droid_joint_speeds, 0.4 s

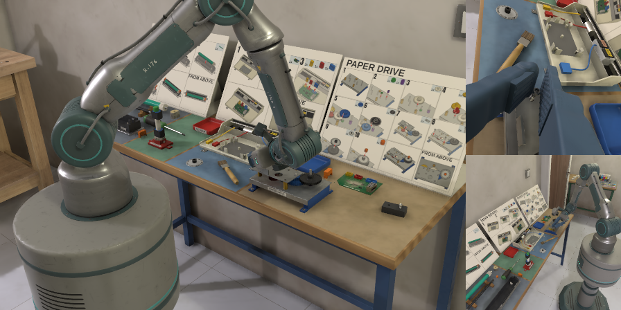R joints 66 44 119 63 68 9, 377 -274 91, 64 60 -49, 73 -67 13, 8. Torso joints 219. Base. Camera -819 -651 741, 83 31 -46, 32 -94 -6

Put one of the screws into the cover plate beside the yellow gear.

[0.00, 0.00, -0.01, -0.01, 0.01, 0.01, 0.92, 0.000, 0.000, 0.000, 0.000]
